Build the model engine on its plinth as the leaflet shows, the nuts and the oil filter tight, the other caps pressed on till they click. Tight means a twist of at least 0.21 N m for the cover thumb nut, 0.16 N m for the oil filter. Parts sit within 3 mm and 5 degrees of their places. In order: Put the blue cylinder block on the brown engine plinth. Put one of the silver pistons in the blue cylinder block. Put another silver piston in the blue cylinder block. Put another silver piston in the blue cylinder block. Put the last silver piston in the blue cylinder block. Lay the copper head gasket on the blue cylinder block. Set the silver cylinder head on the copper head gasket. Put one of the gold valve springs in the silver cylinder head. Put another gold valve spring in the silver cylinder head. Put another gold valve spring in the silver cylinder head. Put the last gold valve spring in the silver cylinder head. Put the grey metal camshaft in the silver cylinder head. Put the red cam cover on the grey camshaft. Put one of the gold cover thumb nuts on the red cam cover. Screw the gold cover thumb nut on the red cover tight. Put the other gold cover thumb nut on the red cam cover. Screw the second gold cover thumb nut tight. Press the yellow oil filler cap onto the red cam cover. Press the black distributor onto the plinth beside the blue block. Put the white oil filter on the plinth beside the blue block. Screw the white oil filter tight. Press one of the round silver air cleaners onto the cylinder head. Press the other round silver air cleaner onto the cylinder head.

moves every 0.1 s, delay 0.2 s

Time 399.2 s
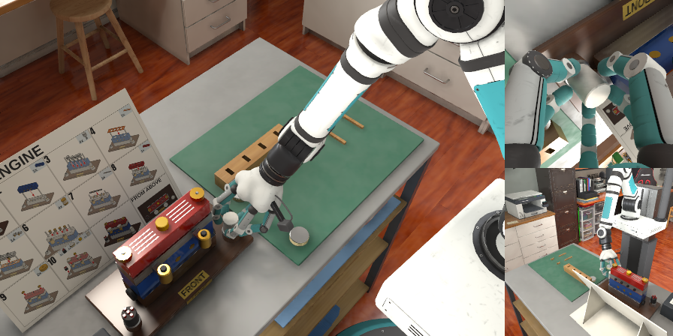C551 R491718394448584482415452520041t500471647i528492647m517523647r483523647l473492646e562574381

R501499500527457509500t500505500i494501500r503496500l504501501
R501499500527456509500t500505500l504501500
R501499500521466507500t500499500i495502500r503496500l505501500
R501499500510483504500i499501499r501500499l506502499
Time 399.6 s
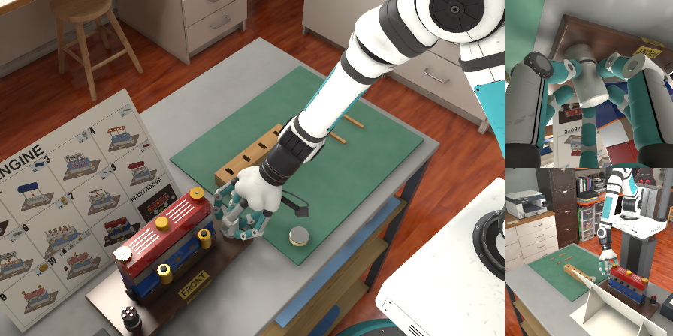C551 R491718394449584483428447455038t500474647i524492647m517523647r483521647l475492647e562574381

hold
Rt500505499i494501498m498497499r505495498l503501499
Ri492501497m497496498r506494497l504501497
Rt500505499l503501498
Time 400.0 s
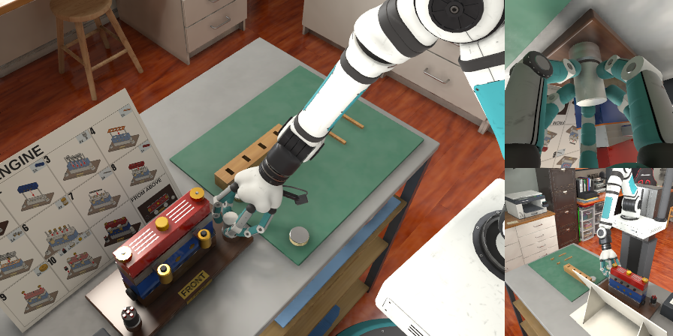C551 R491718394449584482438449440037t500474647i524494647m516522646r484521647l479493647e562574381

R502499499494510498500r505494497l504501498
R502499500484527495500
R501499500476540492500
R501499499473544491500r503493497
